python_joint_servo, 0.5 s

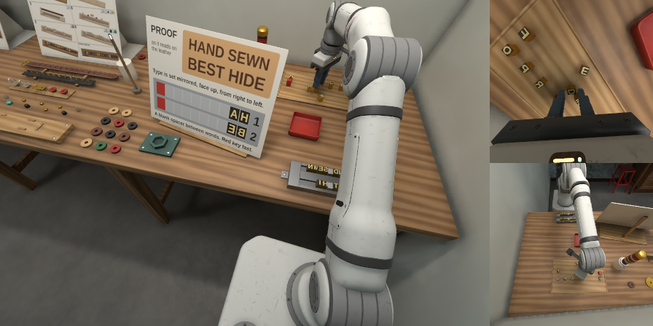R joints -9 48 56 0 75 130, 745 104 47, 0 0 -100, -85 52 0, 25. Torso joints 362. Base. Camera -8 170 541, 54 16 -83, 29 -96 0
arm.servo_j([-0.150, 0.846, 0.983, 0.002, 1.311, 2.270])
arm.gripper.move(0.025)
torso.move(0.362)
base.move(0.000, 0.000, 0.000)

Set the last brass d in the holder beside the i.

arm.servo_j([-0.149, 0.858, 1.019, 0.002, 1.264, 2.269])
